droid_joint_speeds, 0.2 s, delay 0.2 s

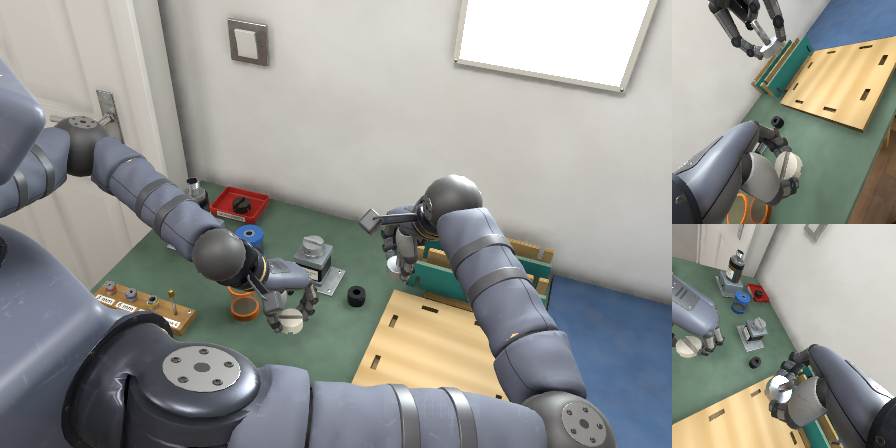R joints 68 60 -64 107 81 -62 1, 540 -219 200, 0 0 -100, 72 69 0, 33, tips 16 22 124, 24 71 125, 6 70 125, -10 43 56, -22 42 50. L joints 79 13 -102 113 36 -78 89, 435 -76 92, 0 0 -100, -93 36 0, 34, tips 15 -21 124, 24 -70 125, 6 -70 125, -10 -41 58, -21 -39 53. Torso joints 729. Base. Camera -116 -455 849, 68 37 -64, 49 -87 2

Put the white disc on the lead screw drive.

[0.00, 0.00, 0.00, 0.00, 0.00, 0.00, 0.00, 0.81, 0.000, 0.000, 0.000, 0.000, 0.000, 0.000, 0.000, 0.000, 0.000, 0.000, 0.000, 0.000, 0.000, 0.000, 0.000, 0.07, -0.18, 0.29, -0.75, 0.27, -0.56, 0.49, 0.81, 0.005, -0.039, -0.014, -0.004, 0.016, -0.007, 0.000, 0.014, -0.008, -0.005, -0.003, -0.001, -0.002, -0.005, -0.004, 0.002, 0.000, 0.000, 0.00]
